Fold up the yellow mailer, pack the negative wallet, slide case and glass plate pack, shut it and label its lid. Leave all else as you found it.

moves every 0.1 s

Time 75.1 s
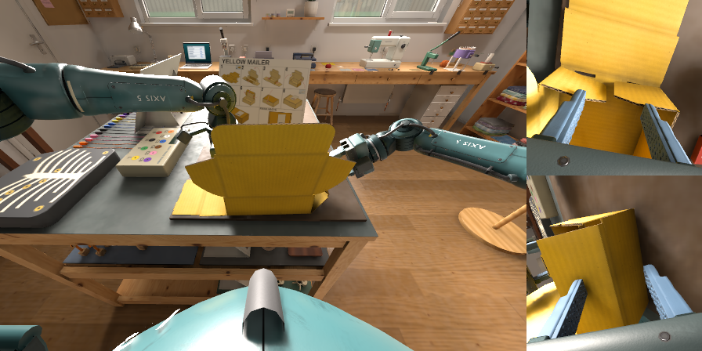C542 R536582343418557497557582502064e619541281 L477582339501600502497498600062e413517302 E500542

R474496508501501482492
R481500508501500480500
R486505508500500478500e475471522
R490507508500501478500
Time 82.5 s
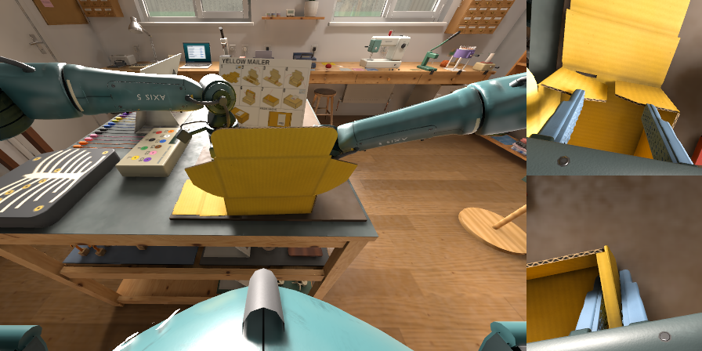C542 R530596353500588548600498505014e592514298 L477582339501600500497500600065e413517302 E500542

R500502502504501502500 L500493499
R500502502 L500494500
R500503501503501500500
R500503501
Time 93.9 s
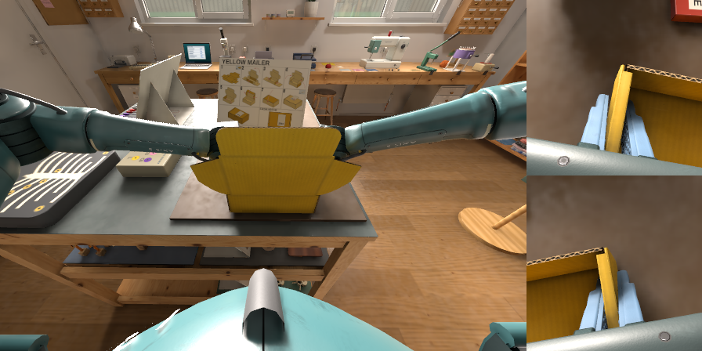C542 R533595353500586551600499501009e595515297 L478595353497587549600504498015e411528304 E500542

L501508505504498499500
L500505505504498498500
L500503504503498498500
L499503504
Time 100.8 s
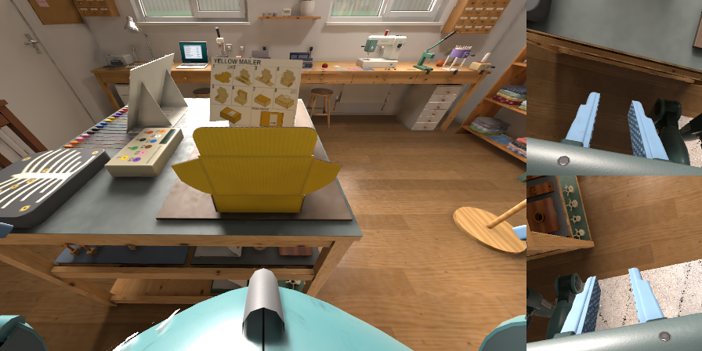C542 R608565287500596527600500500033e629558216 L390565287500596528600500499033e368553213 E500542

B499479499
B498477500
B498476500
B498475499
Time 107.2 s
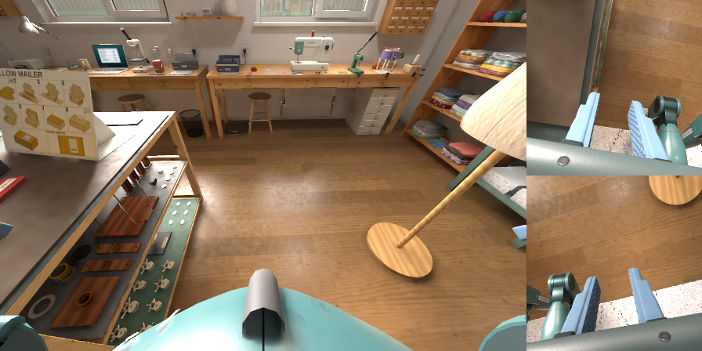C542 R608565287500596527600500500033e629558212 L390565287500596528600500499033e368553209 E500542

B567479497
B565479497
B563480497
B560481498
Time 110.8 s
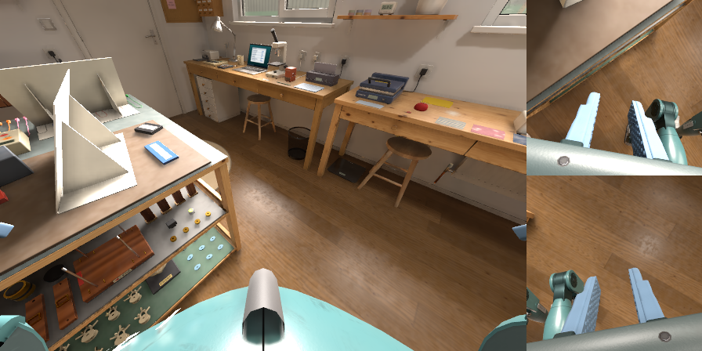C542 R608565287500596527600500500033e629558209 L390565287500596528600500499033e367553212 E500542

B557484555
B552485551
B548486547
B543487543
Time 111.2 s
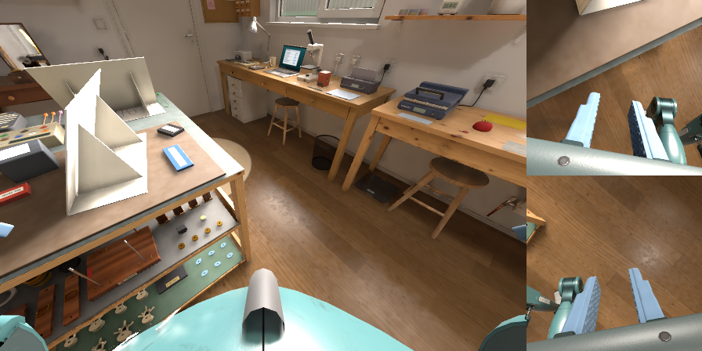C542 R608565287500596527600500500033e629558211 L390565287500596528600500499033e368553212 E500542

B538488538
B532490531
B527492526
B521494520
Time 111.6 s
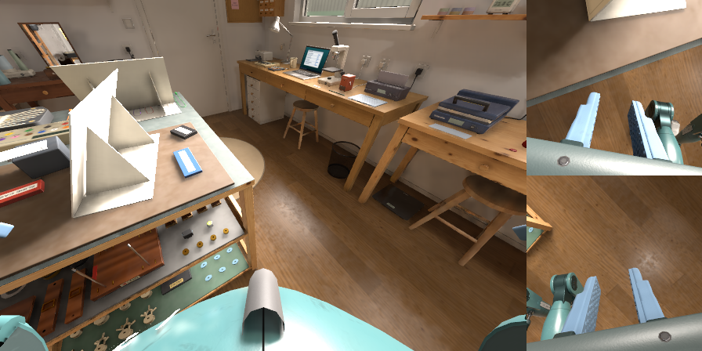C542 R608565287500596527600500500033e630558213 L390565287500596528600500499033e368553212 E500542

B514496514
B507497507
hold
hold
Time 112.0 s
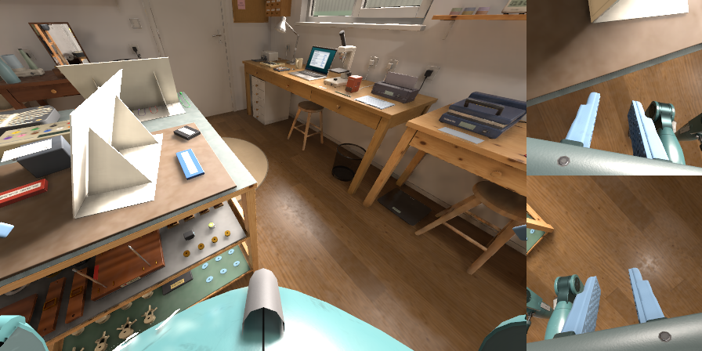C542 R608565287500596527600500500033e630558216 L390565287500596528600500499033e369553213 E500542

hold
hold
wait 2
B501498503
B502495506
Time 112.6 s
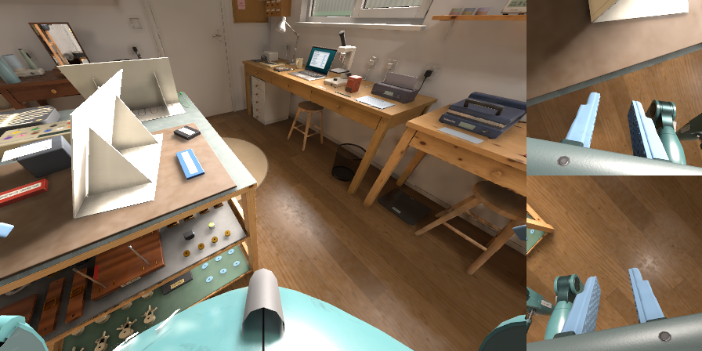C542 R608565287500596527600500500033e630558215 L390565287500596528600500499033e369553213 E500542

B503492510
B505490513
B506488516
B507486519
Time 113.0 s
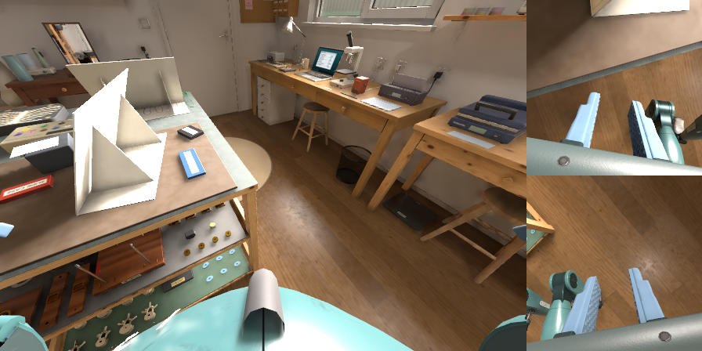C542 R608565287500596527600500500033e630558215 L390565287500596528600500499033e369553213 E500542

B508483522
B509481525
B510478528
B511476531
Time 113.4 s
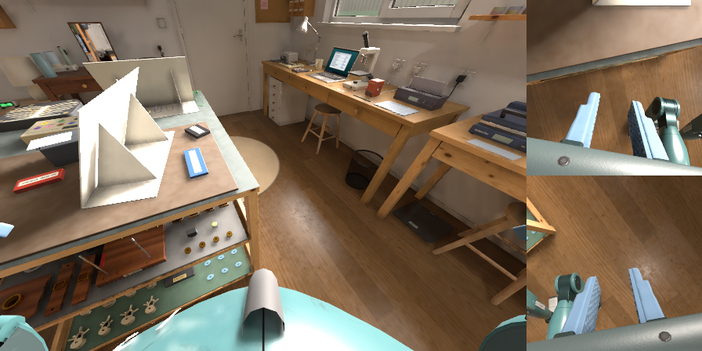C542 R608565287500596527600500500033e630558215 L390565287500596528600500499033e369553213 E500542

B513475534
B514473536
B514471538
B515469540
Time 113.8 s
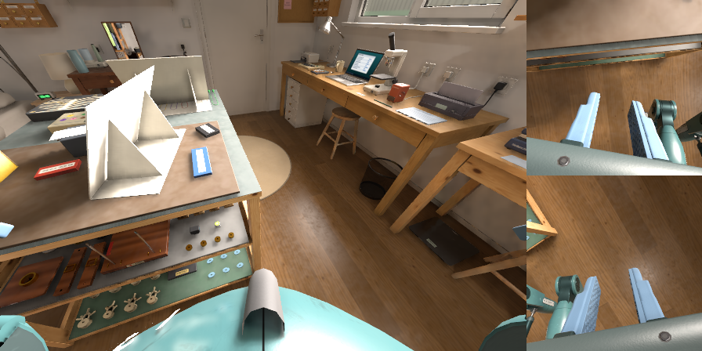C542 R608565287500596527600500500033e630558215 L390565287500596528600500499033e369553213 E500542

B516468542
B517467544
B517466546
B518465547
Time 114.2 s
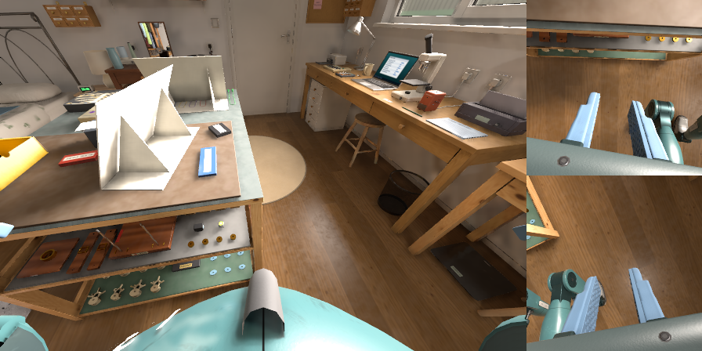C542 R608565287500596527600500500033e630558215 L390565287500596528600500499033e369553213 E500542

B518463549
B519462550
B519462550
B520462551
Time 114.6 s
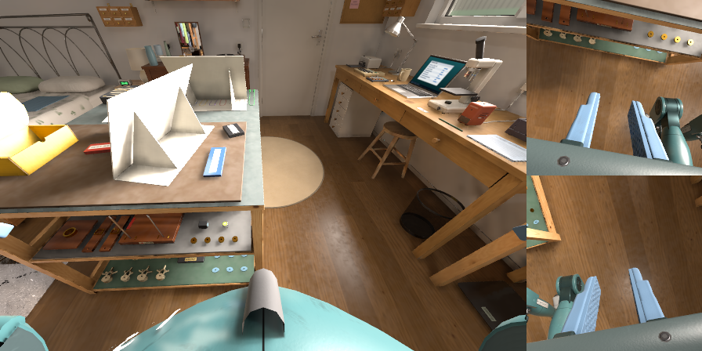C542 R608565287500596527600500500033e630558216 L390565287500596528600500499033e369553213 E500542

B520462552
B519461551
B519461551
B520461551
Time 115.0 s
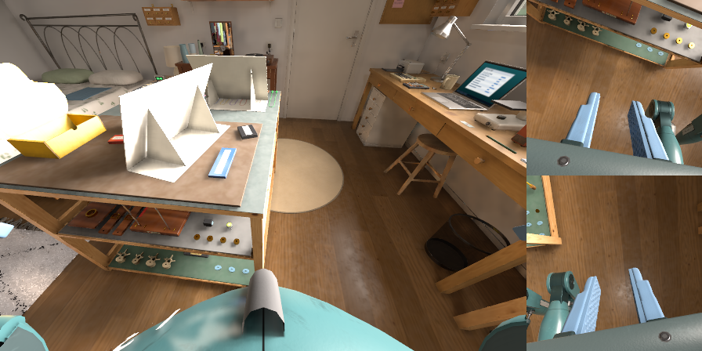C542 R608565287500596527600500500033e630558216 L390565287500596528600500499033e369553213 E500542

B520462551
B519463550
B518463549
B518464548
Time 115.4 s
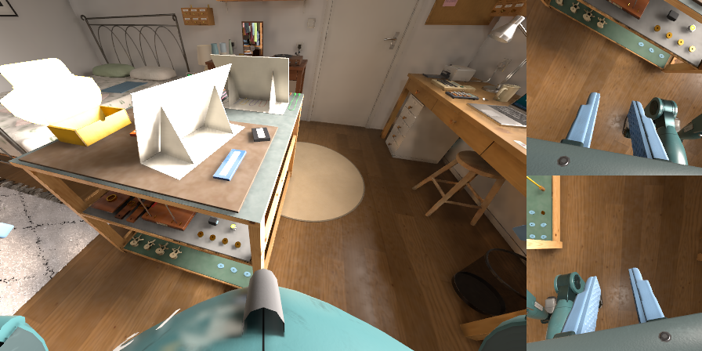C542 R608565287500596527600500500033e630558216 L390565287500596528600500499033e369553213 E500542

B518465547
B517466545
B516467543
B516469541
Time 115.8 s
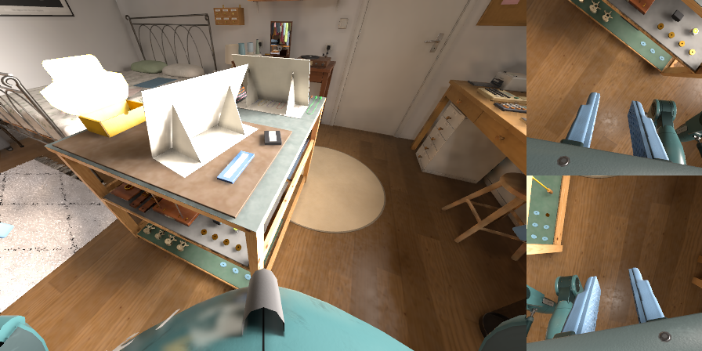C542 R608565287500596527600500500033e630558216 L390565287500596528600500499033e369553213 E500542

B515471539
B514472537
B512474535
B511476532
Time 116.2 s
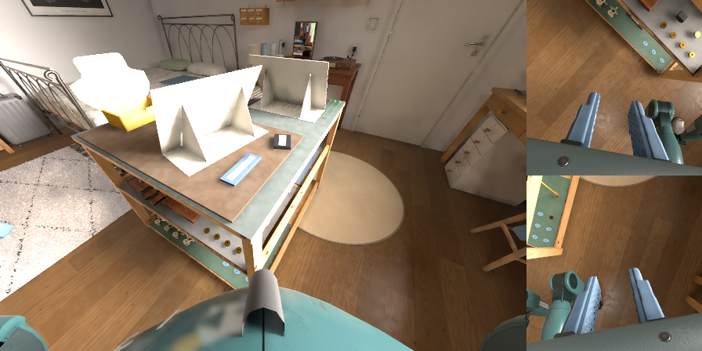C542 R608565287500596527600500500033e630558215 L390565287500596528600500499033e369553213 E500542

B511478529
B510480526
B508482523
B507484520
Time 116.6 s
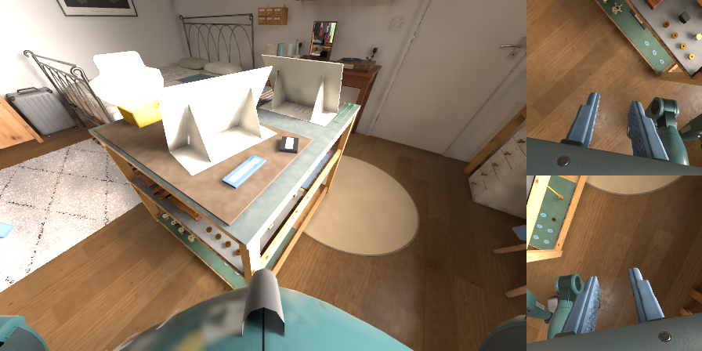C542 R608565287500596527600500500033e630558215 L390565287500596528600500499033e369553213 E500542

B506487518
B505489514
B504492511
B503494507
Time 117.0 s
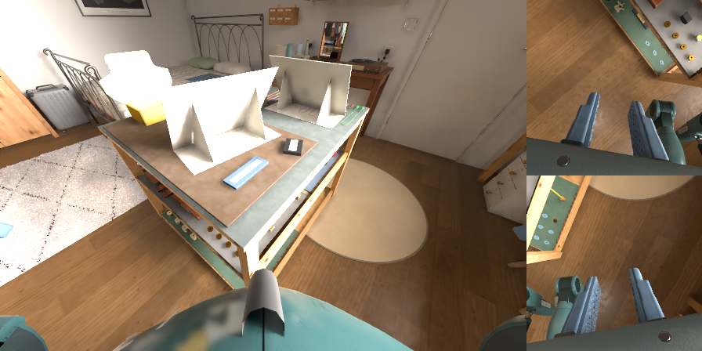C542 R608565287500596527600500500033e630558215 L390565287500596528600500499033e369553213 E500542

B501497504
hold
B500500501
B501498502
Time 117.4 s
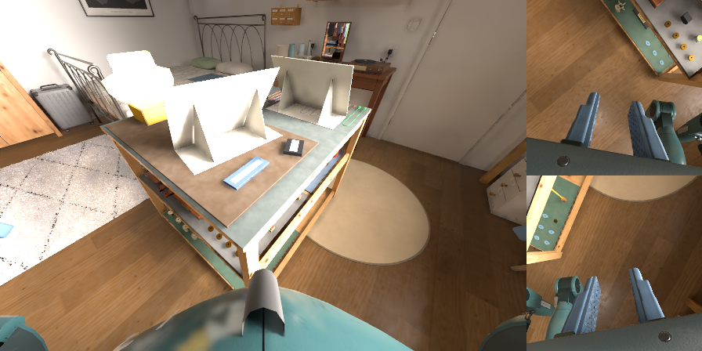C542 R608565287500596527600500500033e630558216 L390565287500596528600500499033e369553213 E500542

B502497503
B502497504
B502496505
B502495507
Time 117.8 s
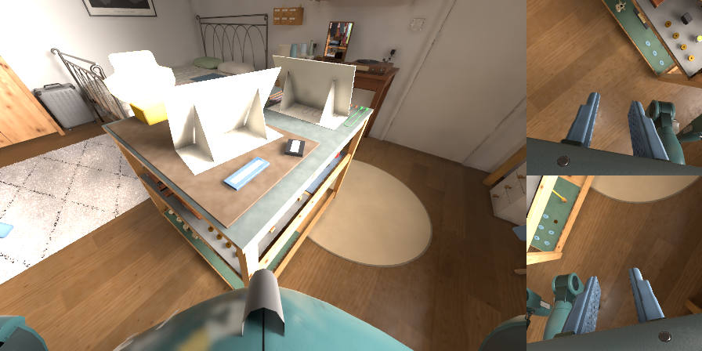C542 R608565287500596527600500500033e630558215 L390565287500596528600500499033e369553213 E500542

B502494508
B503494508
B503493508
B503493509
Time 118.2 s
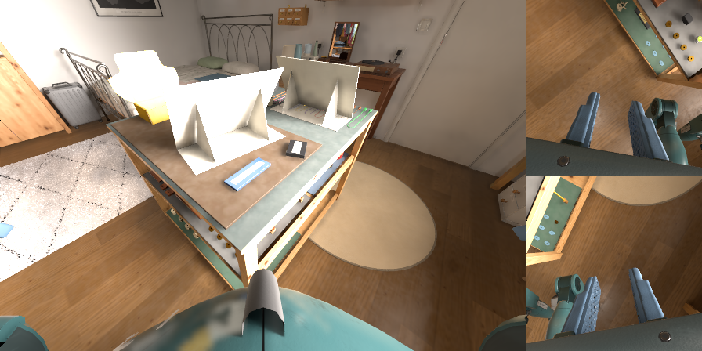C542 R608565287500596527600500500033e630558215 L390565287500596528600500499033e369553213 E500542

B504492511
B504492511
B504491511
B504491512
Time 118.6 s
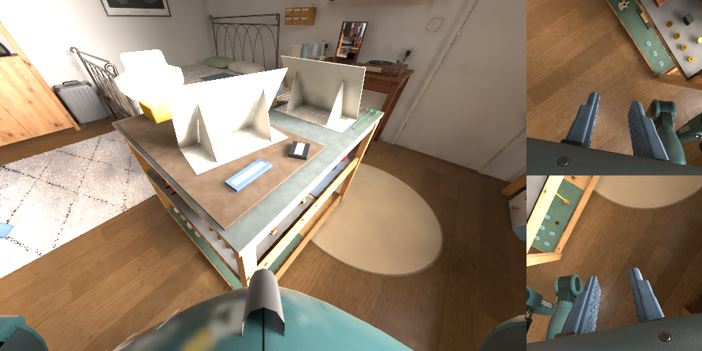C542 R608565287500596527600500500033e630558215 L390565287500596528600500499033e369553213 E500542

B504491513
B504491512
B505490512
B505490513
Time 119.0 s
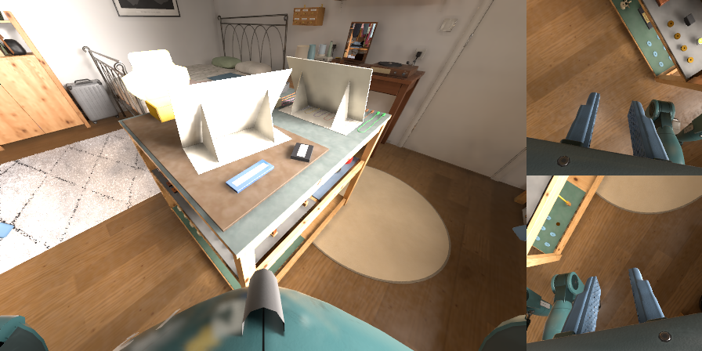C542 R608565287500596527600500500033e630558216 L390565287500596528600500499033e369553213 E500542

B505490513
B504491512
B504491512
B504491512
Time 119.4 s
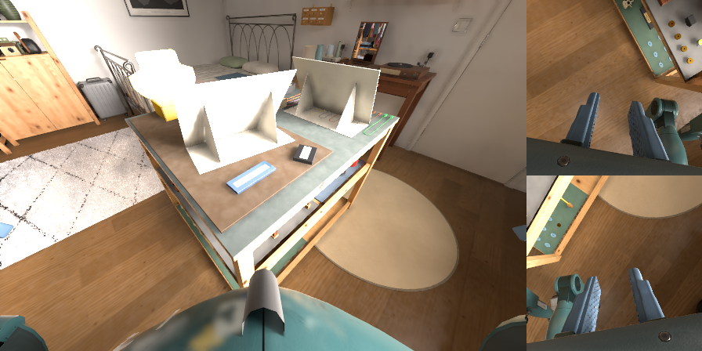C542 R608565287500596527600500500033e630558215 L390565287500596528600500499033e369553213 E500542

B504491512
B504491511
B504492510
B503493509
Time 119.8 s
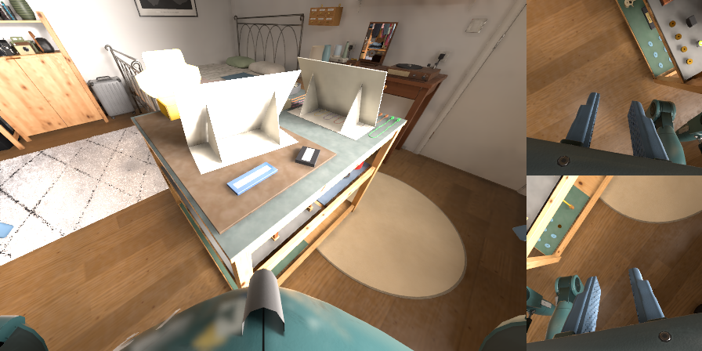C542 R608565287500596527600500500033e630558215 L390565287500596528600500499033e369553213 E500542

B503493509
B503494508
B503495507
B502495506
